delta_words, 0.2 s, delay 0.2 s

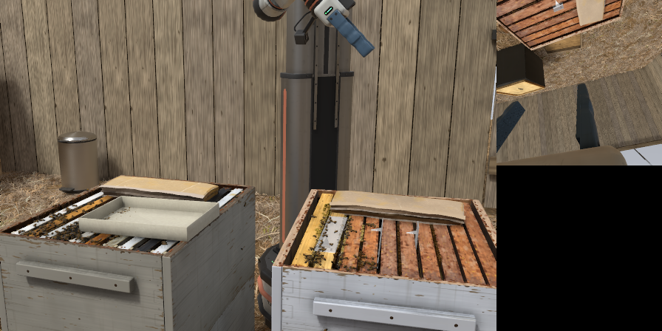R 237 20 1101, 68 71 -18, 25 0 97, 96. Camera 987, 0 23 97, 100 0 0

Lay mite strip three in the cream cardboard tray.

R down 19
